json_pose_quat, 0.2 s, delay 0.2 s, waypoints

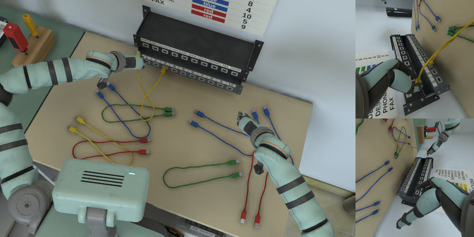R 534 -271 244, 63 -23 -74, 35 94 0, 60, tips 13 -11 103, 13 88 104, 5 37 62. L 645 156 208, 66 23 -71, -31 95 2, 2, tips 13 -30 104, 13 -52 105, 5 -38 53. Base. Camera 30 -172 1219, 41 11 -91, 33 -94 3
{"right": {"position": [0.534, -0.271, 0.244], "rotation": [0.353, 0.168, 0.918, -0.062], "gripper": 0.060, "thumb": [0.013, -0.011, 0.103], "index": [0.013, 0.088, 0.104], "middle": [0.005, 0.037, 0.062]}, "left": {"position": [0.645, 0.156, 0.208], "rotation": [0.373, -0.139, 0.915, 0.068], "gripper": 0.002, "thumb": [0.013, -0.030, 0.104], "index": [0.013, -0.052, 0.105], "middle": [0.005, -0.038, 0.053]}, "base": [0.000, 0.000, 0.000]}

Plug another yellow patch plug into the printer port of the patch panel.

{"right": {"rotation": [0.357, 0.166, 0.917, -0.064], "thumb": [0.013, -0.010, 0.103], "index": [0.014, 0.089, 0.104], "middle": [0.005, 0.036, 0.062]}, "left": {"position": [0.672, 0.152, 0.204], "rotation": [0.375, 0.002, 0.927, 0.000], "gripper": 0.001, "thumb": [0.014, -0.041, 0.100], "index": [0.015, -0.041, 0.101]}}
